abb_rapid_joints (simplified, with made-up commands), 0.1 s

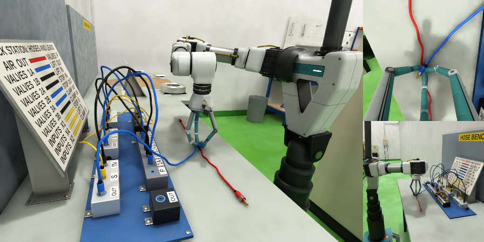R joints 103 39 -100 114 -85 88 -66, 409 -94 18, -7 -8 -99, 77 -64 0, 8, tips 0 -14 199, 4 7 197, -5 6 197. Torso joints 277. Base. Camera 682 523 354, -29 -89 -35, -96 29 6
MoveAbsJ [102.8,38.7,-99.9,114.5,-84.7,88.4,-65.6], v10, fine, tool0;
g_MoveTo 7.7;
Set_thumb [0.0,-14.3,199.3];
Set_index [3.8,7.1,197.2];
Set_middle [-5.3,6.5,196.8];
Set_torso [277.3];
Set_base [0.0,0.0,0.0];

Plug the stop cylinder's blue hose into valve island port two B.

MoveAbsJ [102.8,35.3,-100.9,111.0,-83.0,91.3,-65.8], v150, fine, tool0;
g_MoveTo 0.0;
Set_thumb [0.0,-0.3,194.3];
Set_index [1.8,-3.9,195.2];
Set_middle [-2.3,-1.5,194.8];
Set_base [0.0,-0.1,0.0];
